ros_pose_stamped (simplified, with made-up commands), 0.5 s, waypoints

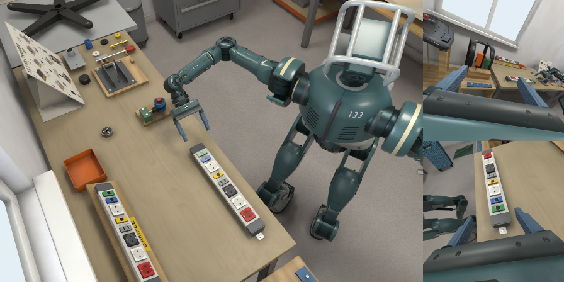R 326 -433 863, 32 71 -63, 91 -41 -1, 90. L 352 438 1037, 71 -70 -7, -69 -71 15, 110. Base. Camera 993 108 1893, -51 -36 -78, -56 83 -2
right_pose: {position: {x: 0.3259, y: -0.4334, z: 0.8630}, orientation: {x: -0.760, y: -0.487, z: -0.360, w: 0.236}}
right_gripper: {position: 0.0904}
left_pose: {position: {x: 0.3516, y: 0.4381, z: 1.0365}, orientation: {x: 0.696, y: -0.226, z: 0.609, w: 0.307}}
left_gripper: {position: 0.1100}
base: {forward: 0.0000, left: 0.0000, turn_left: 0.000}

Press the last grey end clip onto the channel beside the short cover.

right_pose: {position: {x: 0.2941, y: -0.4594, z: 0.9193}, orientation: {x: -0.756, y: -0.491, z: -0.363, w: 0.238}}
left_pose: {position: {x: 0.3515, y: 0.4380, z: 1.0366}, orientation: {x: 0.696, y: -0.225, z: 0.609, w: 0.307}}
base: {forward: 0.0001, left: 0.0001, turn_left: 0.000}
